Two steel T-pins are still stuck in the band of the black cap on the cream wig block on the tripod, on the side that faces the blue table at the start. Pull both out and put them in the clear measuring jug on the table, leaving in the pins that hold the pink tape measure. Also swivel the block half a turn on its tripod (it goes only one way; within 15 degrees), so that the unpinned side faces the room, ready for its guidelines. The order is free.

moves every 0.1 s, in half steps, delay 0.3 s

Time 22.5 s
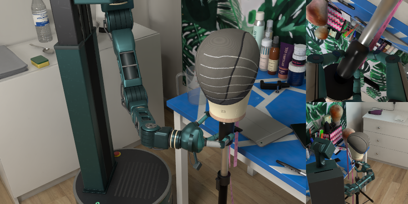C530 R547672494593503537463500593057t500458649i530517649m470517649e473673554

hold
Rm500500501
R500500496
R490500493500502500500
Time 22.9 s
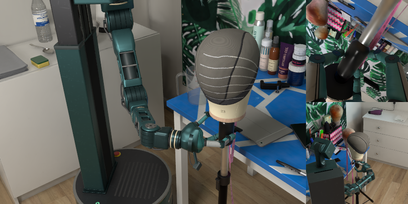C530 R547672494593503537463501593063t500455652i532519652m468519652e473673553

R481502488500506500500
R465502485500512500500m501499500
R450500484499516502500i498499500
R444496492495522502500
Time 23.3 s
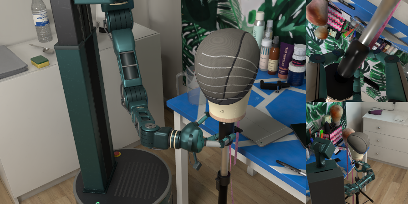C530 R547672494593503537463501593064t500455652i533519652m467519653e472673553

R444490506487530503500i503502500m497502500
R451478523480534504500i505503500m495503500
R461464539472536506500i506503500m495503500
R471452546469542505500m496502500
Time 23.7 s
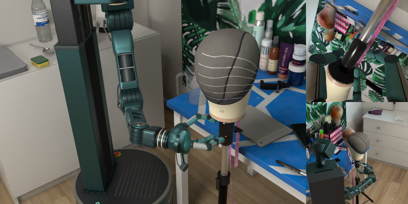C530 R537672491597505525475502597062t500455652i531518652m468519653e467678558

R477442547470544503500i503502500
R481436547470544503500
R488432543470542501500
R489434539470538501500
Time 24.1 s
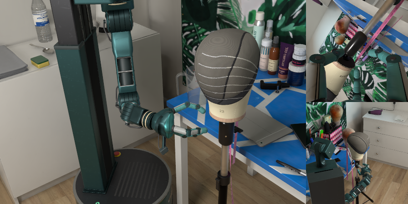C530 R528666497599511495503520598070t500455652i537521652m463521653e464690577

R491438536472534502500
R491442531473532500500
R492446530475530501500
R497444530474530503500
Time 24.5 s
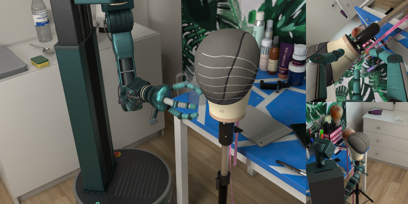C530 R524651506592509462532541585072t500455652i538522652m462522653e464696592

R500440527474528503500
R505438525472528502500
R512436521471526504500
R512448517478520505500
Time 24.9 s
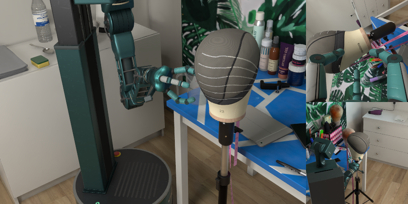C530 R523638512580500440549557566072t500455652i538522652m462522653e466697598

R509466509485512504500
R504482504492506503500
R502492501497504501500
hold
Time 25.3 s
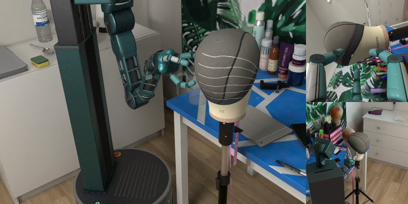C530 R524625517568490428557569544072t500455652i538522652m462522653e471696597

hold
hold
R501500498t500505494i495497493m504498493
R504498497t500509490i491495486m509495486
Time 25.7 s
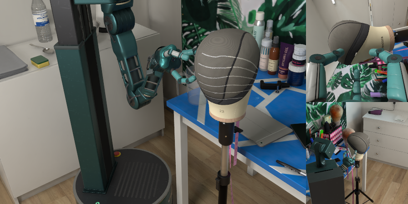C530 R525622517566488426558571540072t500455652i538522652m462522653e473696597

R508498493t500512486i490494486m510494486
R512498490t500512490i491495491m509495491
R512496488i491495496m509495496
R514494485i491495499m508495499
R514494485t500503499i496497500m505497499
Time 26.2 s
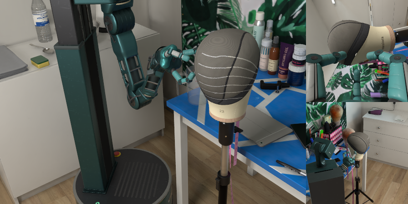C530 R526622516566488426558571540051t500465642i529517640m471517640e474696596

R516494486t500504500i496498500m505497500
R516496486499502502500t500506500i497498500
R516496486t500505500
R516496486t500504500
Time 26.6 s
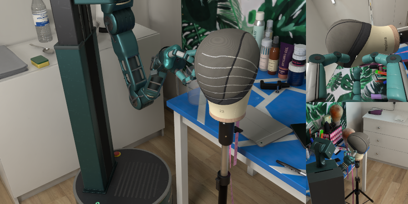C530 R529621513566488426558571540032t500473637i520511636m480511637e476694593

R513496487t500501499i497498499m503498499
R512496488t500501500i499500500m500500499
R512496490t500501500m499500500
R509496491
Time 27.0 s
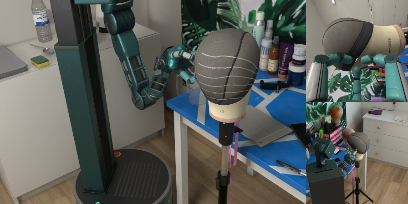C530 R532620510565488425558572539023t500479637i517510636m483510637e479693590

R504498496
R501500498
hold
hold
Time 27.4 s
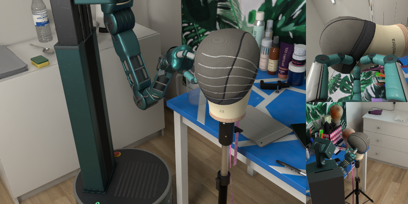C530 R535619508565488425558572539021t500481636i516509636m484509636e481692588

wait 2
R503502499500504500500t500505500i496498500m504498500
R503504499500508500500
Rt500505500i496498500m504498500
R502500501t500504500i496498500m504498500
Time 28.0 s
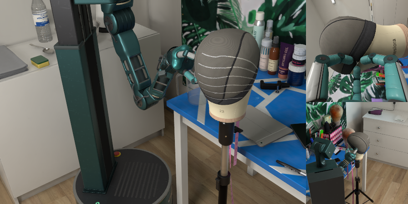C530 R535620507565488425558572539021t500481636i516509636m484509636e481692588

Rt500504500i496498500m504498500
Rt500504500i496498500m504497500
Rt500505500i496497500m504497500
Rt500499500i499500500m504497500
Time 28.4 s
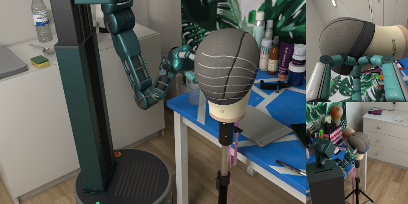C530 R535620507562488423559572537009t500488636i511506636m489507637e482692588

Rt500501499i498499498m502499498
R499500502t500503497i495497496m504498496
R496500503t500505497i494497496m504498496
R494502508
R489502513
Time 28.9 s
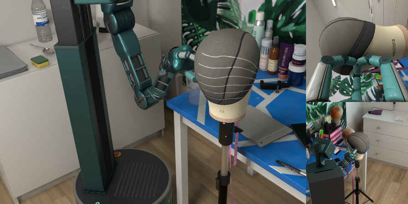C530 R535620507562488423559572537003t500489637i509505637m492504637e482692588

R488502516
R485502517
R483504521
R482504522
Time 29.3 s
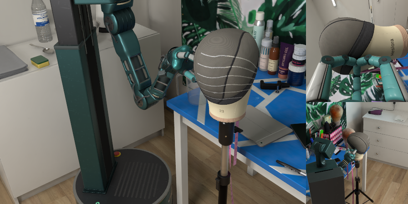C530 R534620508562488423559572537002t500490637i508504636m493504636e481692589

R480504526
R480508531500498500500
R489518535498488499500
R500528540498476499500t500504498m504498498
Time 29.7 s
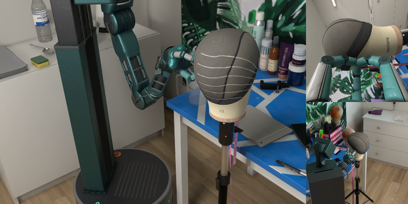C530 R532621512562488423559572537001t500490637i507504636m493504636e479694592

R514536545500464500500
R523538549500456500500i496498497
R523534547503458499500
R522530542504464500500
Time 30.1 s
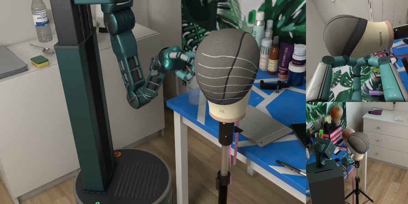C530 R529625520569487429556572542000t500492636i506504635m494504635e472697599

R520524537506468501500
R518522536508470502500
R516520535506470505500
R517518537505468507500
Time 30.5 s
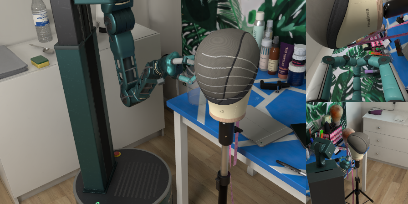C530 R535633531587488452541571558000t500492636i506504636m494504635e464698607

R516518544502466510500
R515520550500464513500
R512520557496458518500
R509518563491454522500
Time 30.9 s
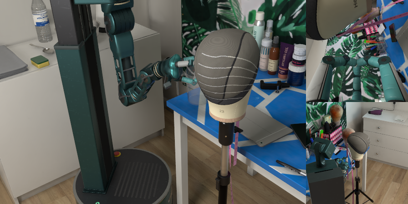C530 R539637539596493473525569569000t500492636i506504636m494504635e462699608

R506518565489454526500
R504518564488452530500
R503516562487454531500
R501516561486456533500
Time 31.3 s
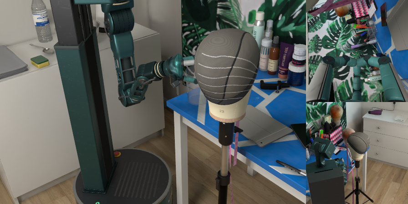C530 R541642552600506502495572569000t500492636i506504636m494504635e463698605

R499514560483456534500
R500512558481456533500
R499512560480458532500
R499512562480460532500
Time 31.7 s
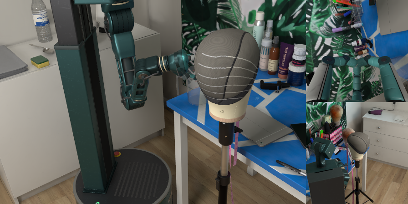C530 R542647567590530532457572554000t500492636i506504636m494504635e467696593

R498514564478458531500
R499514566479458530500
R497514570480460528500
R498516568482462527500t500502499m504497497
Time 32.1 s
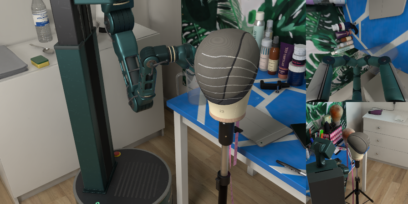C530 R541650581566556551427564525000t500492636i506504636m494504635e477690580

R498512553488472521500
R498506535491482513500
R499504515
R498500504499498502500
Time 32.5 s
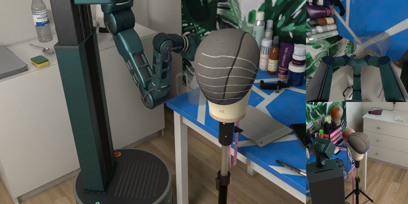C530 R540655596535575556412547491000t500492636i506504636m494504635e492683576

hold
hold
R503508504497498501500
R503518508493498501500
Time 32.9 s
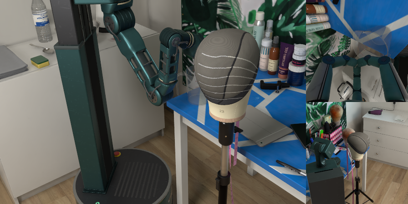C530 R539656600525579556411541482000t500492636i506504636m494504635e496681577

R503530513488498501500
R502538514486498502500
R503538513487498503500
R502534510490500502500
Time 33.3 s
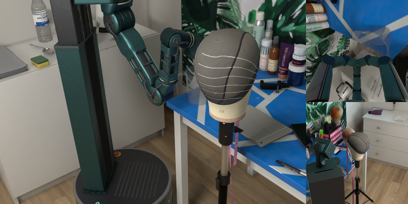C530 R540658601524581554411540480000t500492636i506504636m494504635e497682579

R502526505493500501500
R501516503
hold
R500502500
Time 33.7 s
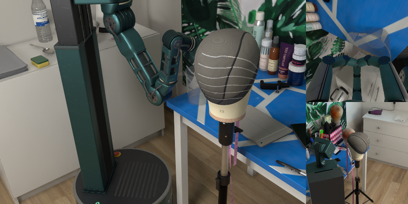C530 R540666604522585547410537476000t500492636i506504636m494504635e495685585

R500500500499500502500
hold
hold
Rt500502499i497498497m503498497
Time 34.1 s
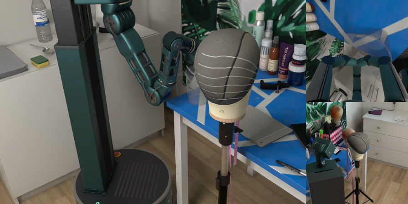C530 R540668604522586546410536475000t500492636i506504636m494504635e494687587

Rt500501500i499499499m501499499
R500500500t500499500i501500500m499500500
Rt500498500i501501500m499501500
Rt500498499i502501500m498501500
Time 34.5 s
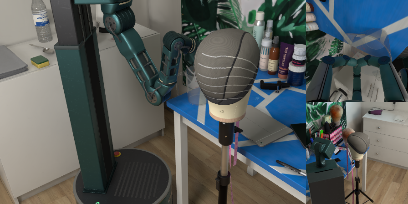C530 R540668604521587545410535475000t500492636i506504636m494504635e494686587

Rt500498500i502501500m498501500
Rt500495500i505503500m495503500
Rt500492500i508505500m492504501
Ri507504501
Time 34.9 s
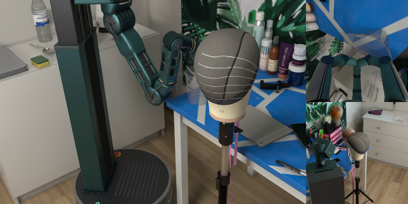C530 R540668604521587545410535475002t500490636i507504636m492504635e494686587

hold
hold
hold
hold
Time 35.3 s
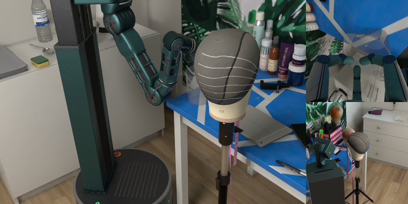C530 R540668604521587545410535475017t500482636i514508636m486508636e494686587

hold
hold
R500490500503500499500t500495500i505503500m495503500
R501478498508500497500t500489501i510506500m490506500
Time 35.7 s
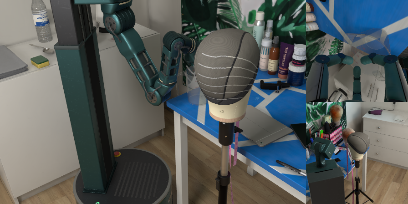C530 R540668604521587545410535475020t500481636i516509636m484509636e494686587

R501462494513504497500t500486503i514508504m486508504
R501452485517508497500t500486509i515509512m485509512
R503454463518520495500t500485514i512507513m488507513
R505464440519532494500t500484512i511506509m490506509
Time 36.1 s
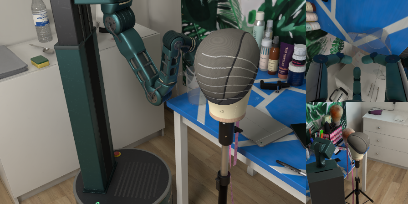C530 R540666604522585548410537476031t500476636i520512636m480512636e495685585

R506476425519542494500i509505505m491505505
R508488417519550494500m493504503
R507498419521552493500t500499499
R507506423525552490500t500498499
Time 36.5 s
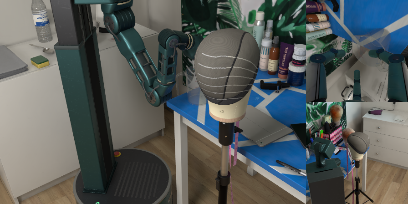C530 R541656596533577554409542495071t500456651i538522650m463522650e494682577

R506512429526550488500
R504514433524550487500
R503514435525550486500
R502516436524550483500
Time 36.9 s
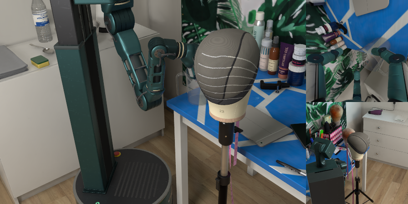C530 R543654578557566549418545536084t500450652i543525652m456525653e483686576

R502518436523550485500
R502518436521550484500
R502518436520552483500
R501520438519552485500
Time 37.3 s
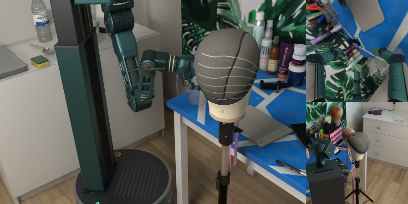C530 R544657563580550535443542571085t500449652i543525652m456525653e473693585

R501518440518552486500
R499518439518554486500
R499520439516554486500
R499520439512552484500
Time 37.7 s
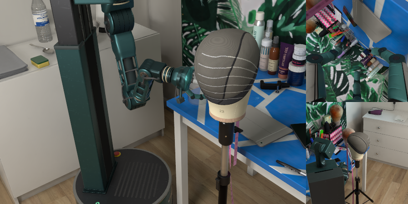C530 R545661548593535508479534592085t500449652i543525652m456525653e468697597

R499520439511552483500
R499520439511550483500
R500520437508550479500
R499520435507548477500
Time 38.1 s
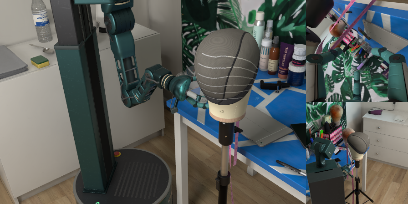C530 R544665533593526474520522595085t500449652i543525652m456525653e465698604

R500522433503546475500
R501522434501544476500
R512516439498538481500
R521510444500534487500
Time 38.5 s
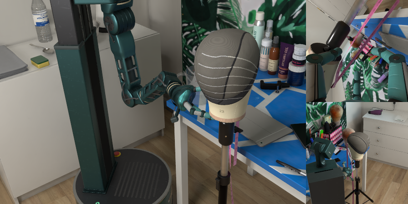C530 R543669518581515443556510582085t500449652i543525652m456525653e467698605

R531506451499530493500
R539502457499528497500
R535502461500530500500
R528502467502532501500
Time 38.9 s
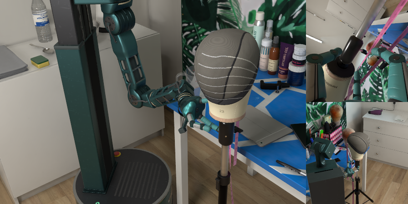C530 R545673504563504422578500563085t500449652i543525652m456525653e476696599

R518500478502524501500
R511498487500516500500
R504500496500508500500
R501500498
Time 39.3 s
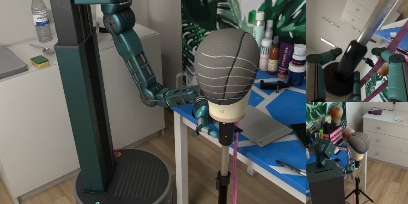C530 R551673495544503410590500544085t500449652i543525652m456525653e490690591

hold
hold
hold
hold
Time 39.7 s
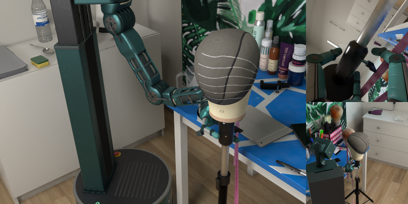C530 R552673493537503407593500537085t500449652i543525652m456525653e495687589

hold
hold
hold
hold
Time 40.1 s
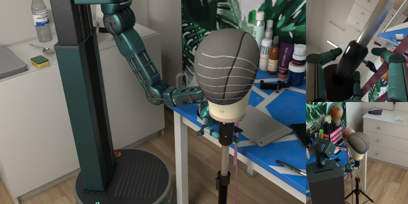C530 R552673493537503407593500537085t500449652i543525652m456525653e495687589

hold
hold
hold
hold
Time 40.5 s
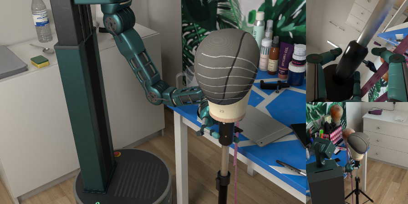C530 R552673493537504407593500537085t500449652i543525652m456525653e495687589

hold
hold
hold
hold
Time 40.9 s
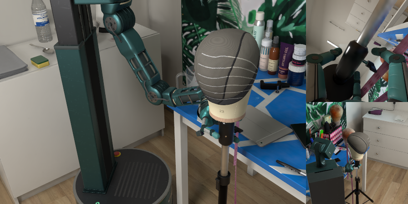C530 R552673493537504407593500537085t500449652i543525652m456525653e495687589

hold
hold
hold
hold
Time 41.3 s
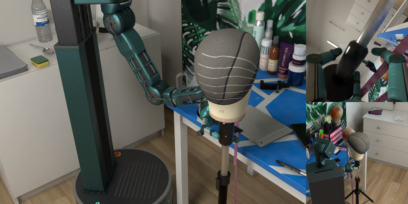C530 R552673493537504407593500537085t500449652i543525652m456525653e495687589

hold
hold
hold
hold
